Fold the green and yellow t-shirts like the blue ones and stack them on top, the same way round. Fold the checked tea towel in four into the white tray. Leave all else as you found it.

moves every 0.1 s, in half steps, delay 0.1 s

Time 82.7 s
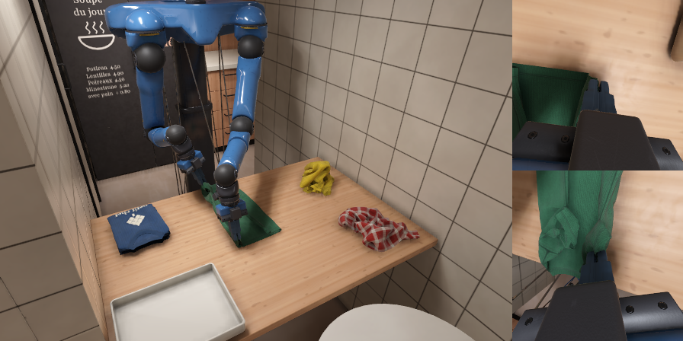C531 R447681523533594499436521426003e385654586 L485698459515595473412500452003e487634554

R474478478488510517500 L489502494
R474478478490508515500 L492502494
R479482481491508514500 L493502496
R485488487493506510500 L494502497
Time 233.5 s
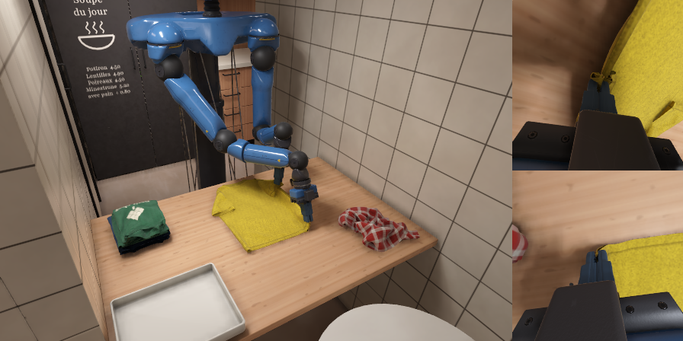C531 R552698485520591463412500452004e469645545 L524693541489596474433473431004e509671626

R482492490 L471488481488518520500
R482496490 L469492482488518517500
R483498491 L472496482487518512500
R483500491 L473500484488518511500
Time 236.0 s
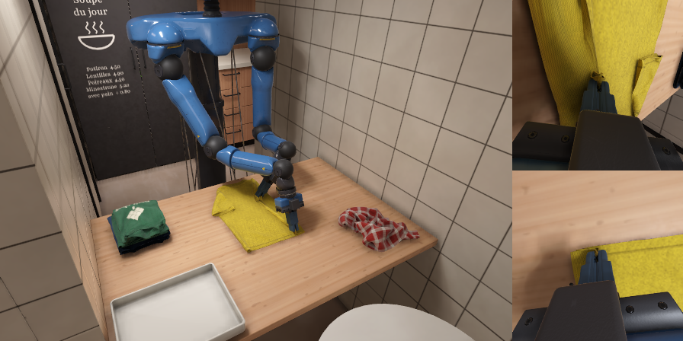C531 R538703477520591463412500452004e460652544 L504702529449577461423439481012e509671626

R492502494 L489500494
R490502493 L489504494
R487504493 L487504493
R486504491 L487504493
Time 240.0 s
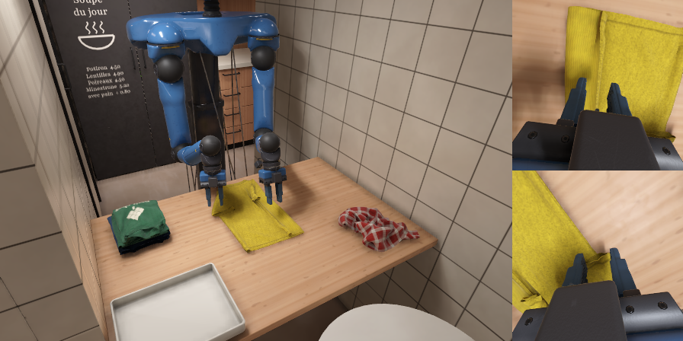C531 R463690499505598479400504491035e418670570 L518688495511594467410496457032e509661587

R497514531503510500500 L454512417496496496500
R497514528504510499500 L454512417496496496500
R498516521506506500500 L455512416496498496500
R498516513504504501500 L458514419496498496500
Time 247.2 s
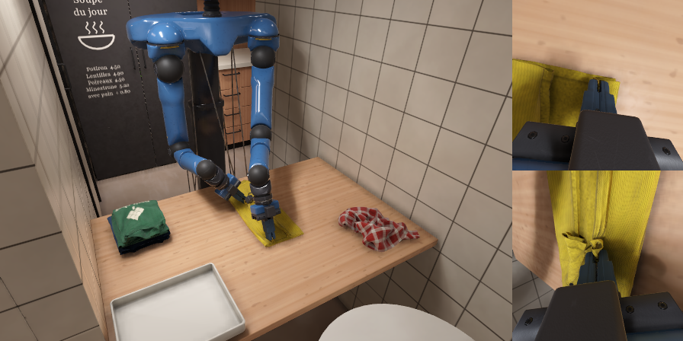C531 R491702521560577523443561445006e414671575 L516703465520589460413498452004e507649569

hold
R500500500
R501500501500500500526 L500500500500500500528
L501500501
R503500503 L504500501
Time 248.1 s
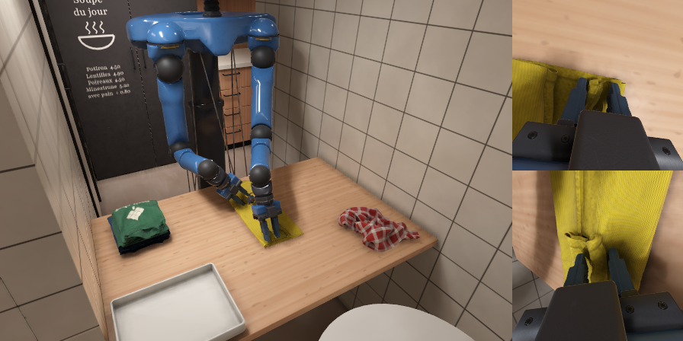C531 R492701522560577523443561445032e414671575 L518703466520589460413498452032e508650569

R510500504 L511502506
R508498506 L513502507
R504496504 L513498507
R501492501499500501500 L514490509
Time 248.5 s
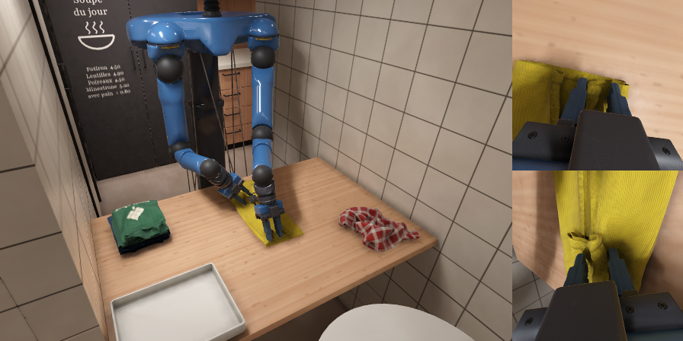C531 R494701523560577523443561445032e415671575 L521704468520589460412498452032e509651571

R499478499496502504500 L515470513
R494462497491502508500 L517452517
R490454496490502510500 L518448522
R489456494488502511500 L519452529
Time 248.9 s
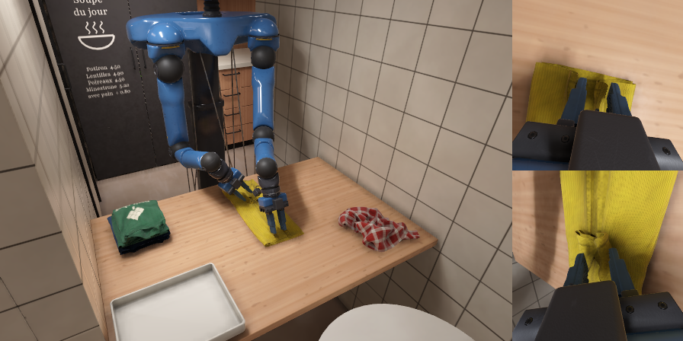C531 R493694522556581518439555443032e415671574 L524695471520589460412498452032e510653574

R487464493490502513500 L519464537501504499500
R485474493490500513500 L517478547504510499500
R479482495484492512500 L517484564507518499500
R473488498480484511500 L517486581509524497500
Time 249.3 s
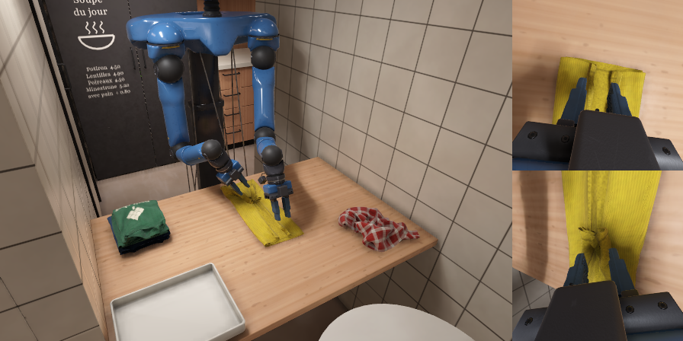C531 R489688521548587510436543437032e417671572 L528689482518590461409500459032e512658581

R467490501480480511500 L511488589510528496500
R465490501480478511500 L510488591511530495500
R465492501479478509500 L507490588511530495500
R465494501479478509500 L505494584510530496500
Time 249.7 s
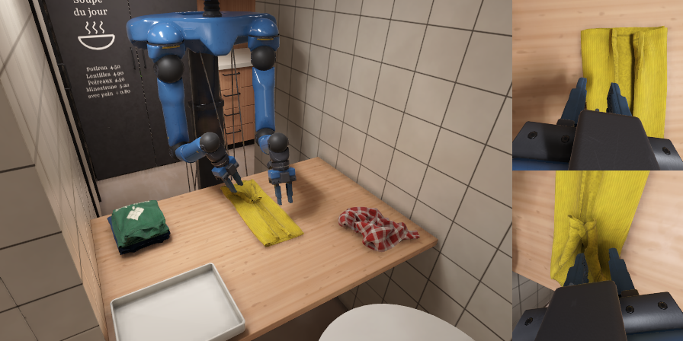C531 R481686521540592503444527421032e415671574 L531686502513593464402506480032e513665595

R466494502479476509500 L504494582509532495500
R467494504479476509500 L504494582507532493500
R467494504480476511500 L504494582506532494500
R466496502481476512500 L503494581506530494500
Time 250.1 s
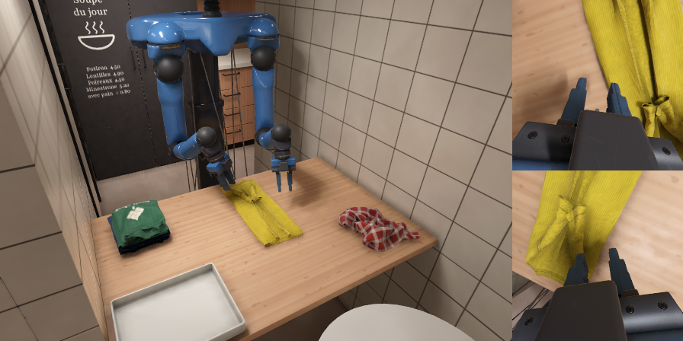C531 R474684521533594495459510409032e412671578 L532684520508594466401510505032e513668608

R466496502480476511500 L504496579506530492500
R466496502480474511500 L503496578507530490500
R465496504481474512500 L501496579507530490500
R465496504481476512500 L501496579507530490500
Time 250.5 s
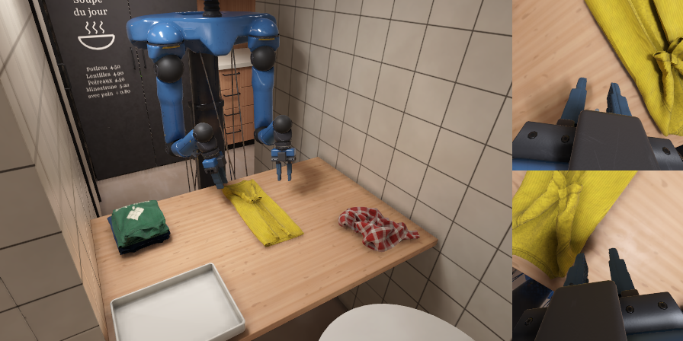C531 R466683522527595486477493403032e408670583 L532683538507595469405516528032e510670621

R467496504483478511500 L501496576507528490500
R470496504486480511500 L501496571506526492500
R477496502491484511500 L500498552503520492500
R484498501496488510500 L501500533502512493500
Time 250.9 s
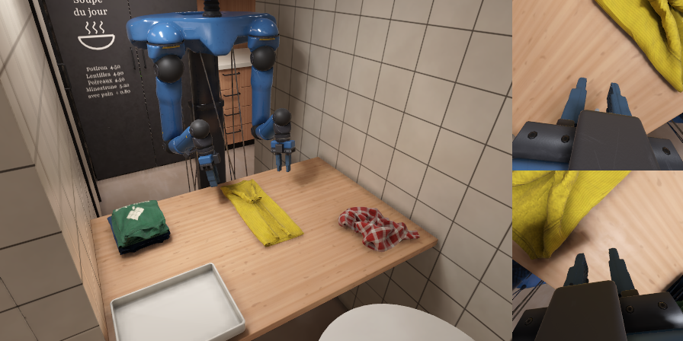C531 R460683523521596480493481402032e405669587 L532682553507595470414521546032e507670633

L501500516
L501500504500502500500
hold
hold
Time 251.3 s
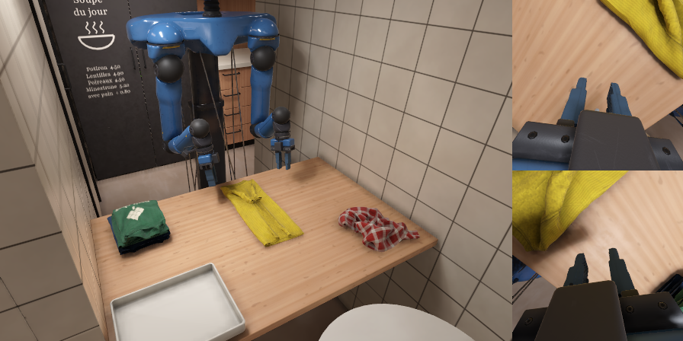C531 R459683523520596480496480402032e405669587 L533683555508595470416522549032e506670635

R499500501
hold
R500502500e494490506 Le499490504
Re493478510 L500502500e497480511
Re488472514 L500502500e495472515
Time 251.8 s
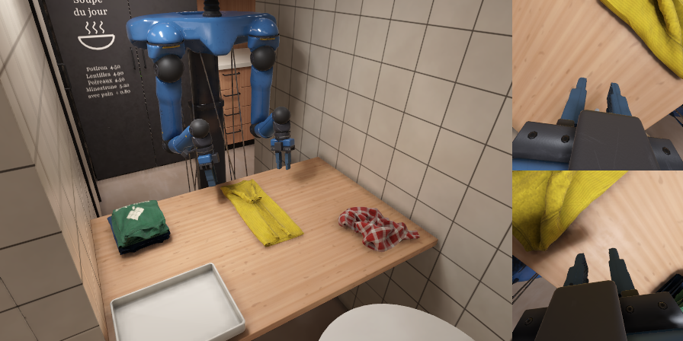C531 R459683523520596480496480402032e404667588 L533682555508595470416522549032e505668636

Re487466515 Le494468517
Re486462517 Le493464518
Re487458515 Le494460520
Re487456515 Le493458518
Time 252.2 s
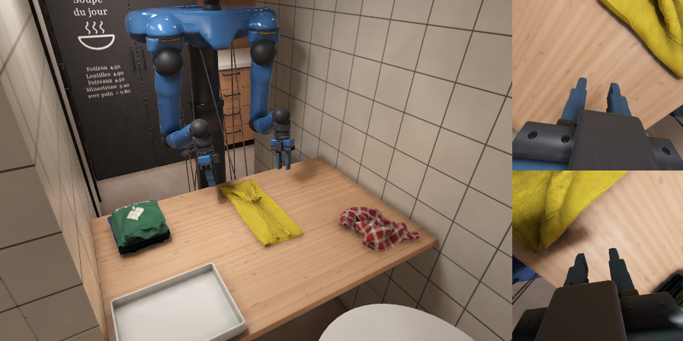C531 R459683523520596480496480402032e401659591 L533683555508595470416522549032e504660640

Re488456514 Le494456517
Re488456514 Le495458515
Re490456513 Le496458513
Re493458510 Le496460513
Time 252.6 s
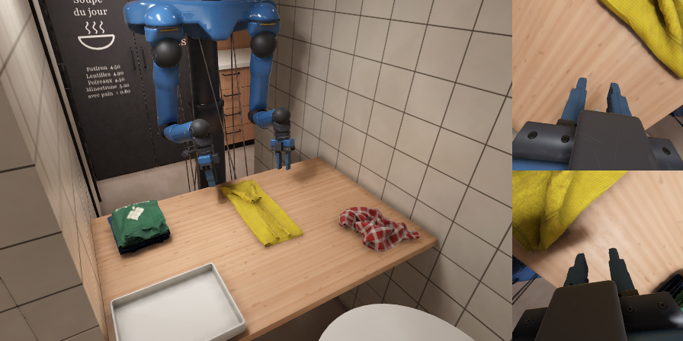C531 R459683523520596480496480402032e399649594 L533683555508595471416522549032e503651644

R500498500e494464508 Le497466508
Re494472506 L500498500e498472507
Re496478504 Le499478504
R500498500
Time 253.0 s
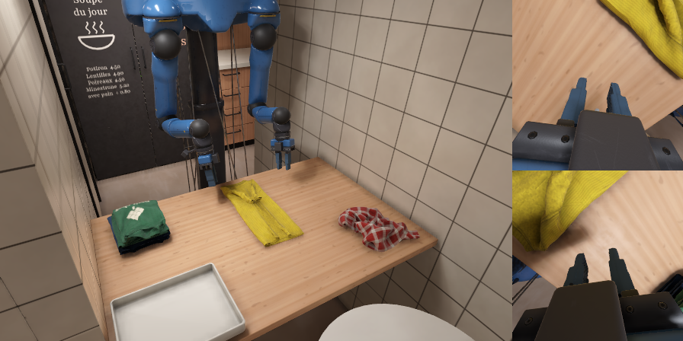C531 R459683523520596480496480402032e398643595 L533683555508595470416522549032e502645645

hold
hold
hold
R503500506501496501504 L490500501503502500504
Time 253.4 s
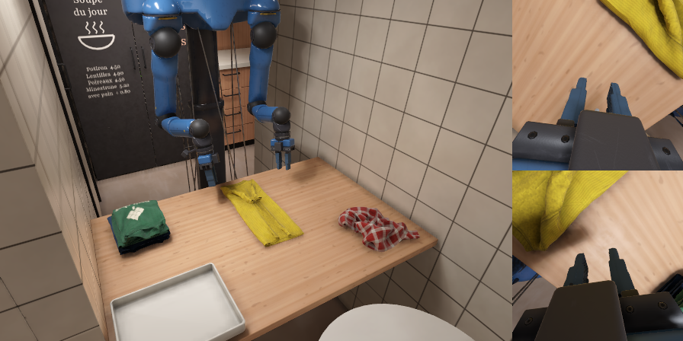C531 R459683523520596480496480402032e398643595 L533683555508595470416522549032e502644646

R505502514501492501500 L479502504504506501500
R507506524503488503500 L466504508504514501500
R509508533504482504500 L450508512507518502500
R513510543506478506500 L438512513508522503500
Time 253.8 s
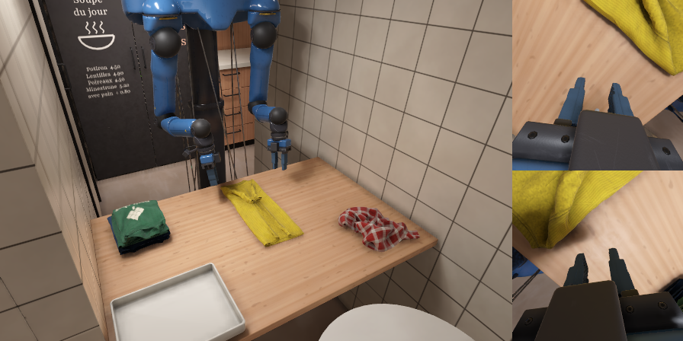C531 R460684528519597484506482402034e396642595 L525684556504596474420519557036e504644647

R513514548507474504500 L430514514508526503500
R515516550507472504500 L426516516508528503500
R516516551507472507500 L423516518511528503500
R516518551507472507500 L425518517511528503500
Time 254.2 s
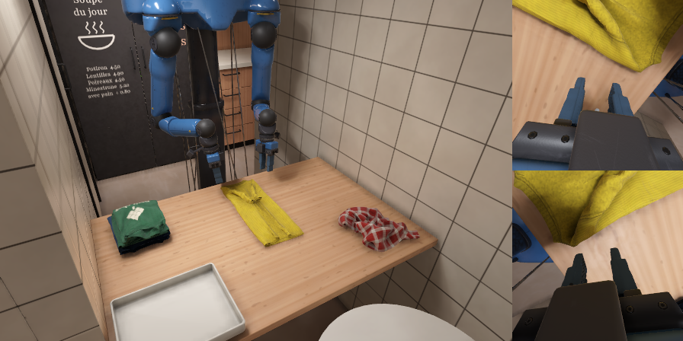C531 R464687539517598492527488404036e392642593 L509687560498598481433513573036e508644650

R516520548507474504500 L428520514510528504500
R513520543507476504500 L436520514507524504500
R512520536506480503500 L447520512507520504500
R508520526504486501500 L460520508506514503500
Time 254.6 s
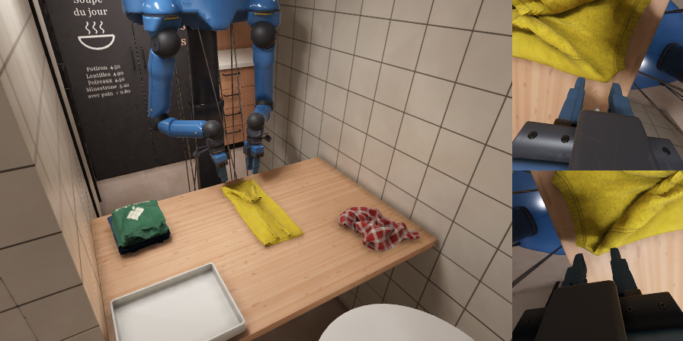C531 R467692548514599499544493410036e390642589 L495692563493599488448507585036e512644648

R505522517503492503500 L476520504504508501500
R503524509501496501500 L489524503501504501500
R501526501 L497528500
R500530500 L500530500
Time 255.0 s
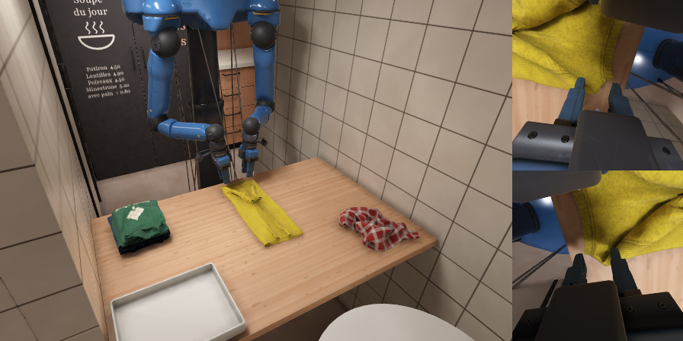C531 R468698550513599501548495412036e390642589 L492698564492599490451505587036e513644648

R500534500 L500532500
R500532500 L500532500
R500528500 L500530500
R500522500 L500522500
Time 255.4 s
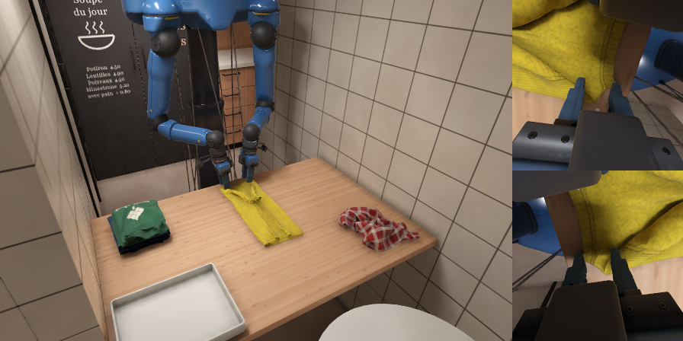C531 R468705550513599501548495412036e390642589 L492705564492599490451505587036e513644648

R500514500 L500514500
R500508500
hold
L500504500
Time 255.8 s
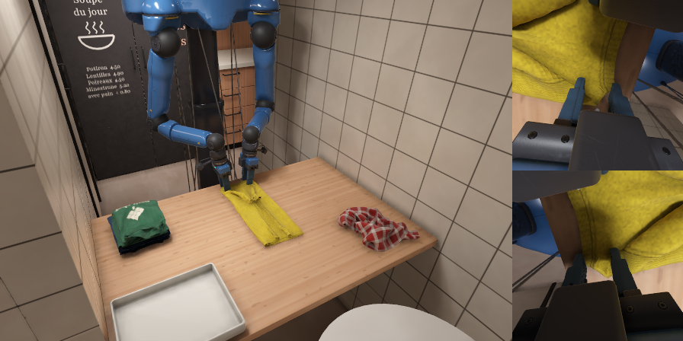C531 R468706550514599501548494412036e390642589 L492706564492599489451506587036e513644648

hold
hold
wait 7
R500504500501500501464 L500504500501500501464
hold
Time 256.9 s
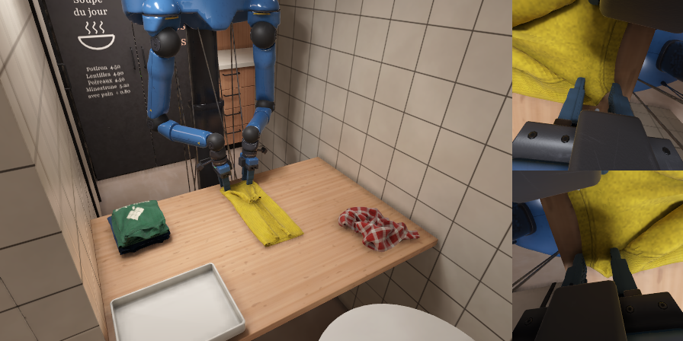C531 R468706550513599501548494412036e390642588 L492706563492599489451506587036e513644648

R500504497 L501504499
R501504496 L503504497
R501506496 L504504496
R501506496 L504504496
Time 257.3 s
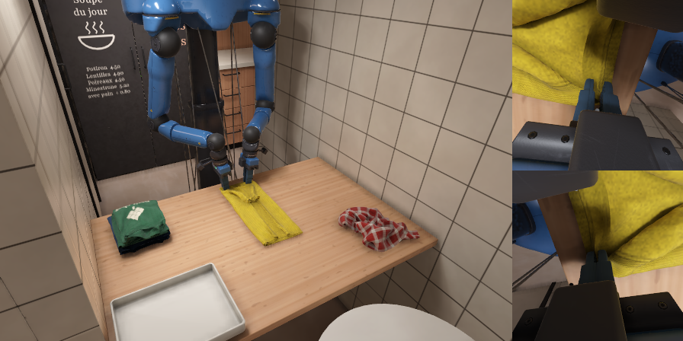C531 R468706550513599501548494412003e391642588 L492706563492599489451506587003e513644647

R501506496 L503506497
R503506494 L501506496
hold
R501506496 L503506497
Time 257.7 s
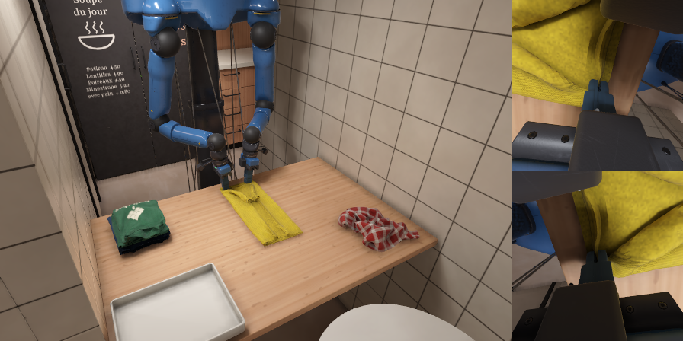C531 R469706549513599501548495412003e392643588 L492706562492599489451505587002e512644646

hold
hold
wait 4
R503498494 L503498497
R503488492 L504488493
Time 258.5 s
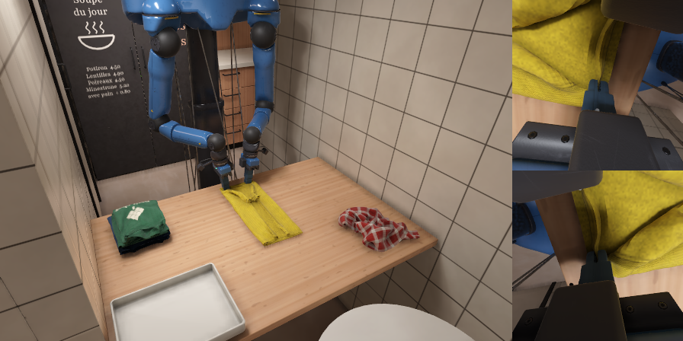C531 R469706549513599501548495412003e392643588 L493706562492599489451505587002e512644646

R506474489 L506474489
R507460487 L507460487
R507450485 L509450486
R510446482 L510446482
